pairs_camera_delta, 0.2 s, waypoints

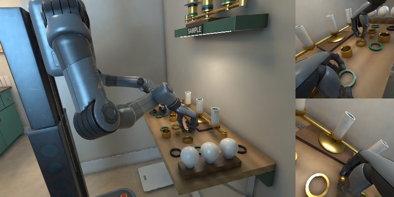R 185 142 779, 8 94 33, 100 -9 1, 14, tips 17 31 124, 25 61 125, 6 61 125, -13 40 67. L 69 107 971, -8 100 -4, -94 -6 33, 27, tips 19 -16 107, 27 -75 109, 6 -44 75, -13 -40 67. Base. Camera 421, -9 -94 -33

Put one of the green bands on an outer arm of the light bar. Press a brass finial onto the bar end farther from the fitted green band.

R: position x=+1 y=-2 z=+0 grip=-14 thumb thumb_x=+1 thumb_y=+5 thumb_z=-2 index index_x=+0 index_y=-1 index_z=-1 middle middle_x=+0 middle_y=-1 middle_z=-1 ring ring_x=+0 ring_y=+0 ring_z=-2 | L: position x=+0 y=+4 z=+2 rotation rx=+0.0 ry=+0.0 rz=+0.0 grip=-4 thumb thumb_x=-2 thumb_y=-3 thumb_z=+0 index index_x=+0 index_y=+2 index_z=-1 middle middle_x=+0 middle_y=+0 middle_z=-2 ring ring_x=+0 ring_y=+0 ring_z=-2 | base forward=+0 left=+0 turn_left=+0.0
